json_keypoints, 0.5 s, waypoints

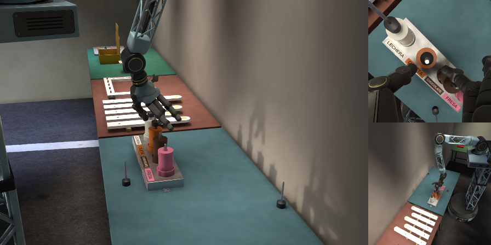R 543 278 968, 32 14 -94, 46 -89 3, 50, tips 0 -39 175, 30 111 168, 0 35 178, -30 112 167. Camera -91 -1154 1576, 44 81 -37, 88 -48 1
{"arm": {"points": [504.0, 261.3, 1080.2, 526.5, 309.1, 966.8, 558.6, 246.5, 968.6], "thumb": [0.0, -38.6, 175.2], "index": [30.3, 110.6, 167.8], "middle": [0.0, 35.0, 177.9], "ring": [-30.3, 112.3, 167.2]}}

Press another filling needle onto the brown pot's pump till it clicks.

{"arm": {"points": [435.9, 215.6, 1077.1, 473.3, 261.6, 963.5, 483.4, 172.8, 966.1], "thumb": [0.0, -47.9, 175.8], "index": [30.3, 124.5, 156.8], "middle": [0.0, 44.8, 177.8], "ring": [-30.3, 124.9, 156.8]}}
